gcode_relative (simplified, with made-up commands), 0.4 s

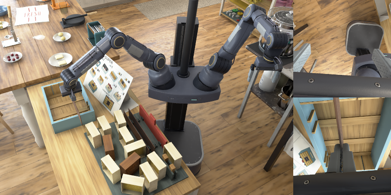R 283 -675 209, -32 -16 -93, 47 -88 0, 2. L 363 329 456, 0 0 -100, 0 -100 0, 110. Base. Camera 1408 -217 1314, -72 -1 -70, -4 100 2

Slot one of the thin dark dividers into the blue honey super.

T1 G91 G1 X-44.0 Y-85.5 Z-8.6 A-0.1 B0.1 C-0.6 S0.2
T2 G91 G1 X-0.1 Y-0.3 Z0.1
